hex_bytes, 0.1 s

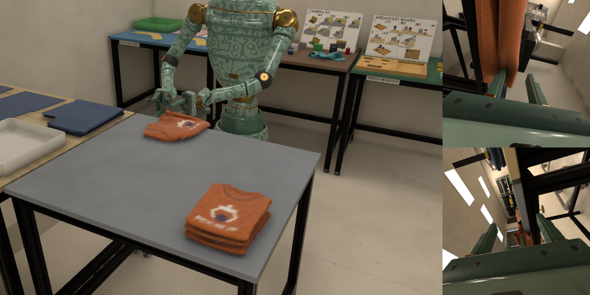R -292 681 1724, -17 -1 -99, 1 100 -1, 77. L -191 647 1610, -64 3 -77, -1 -100 -3, 40. Base. Camera 686, 1 45 89, 100 -3 0

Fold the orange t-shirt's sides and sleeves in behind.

8008008008008008004CB7FF7FD7F38447FF7E4A37800800800
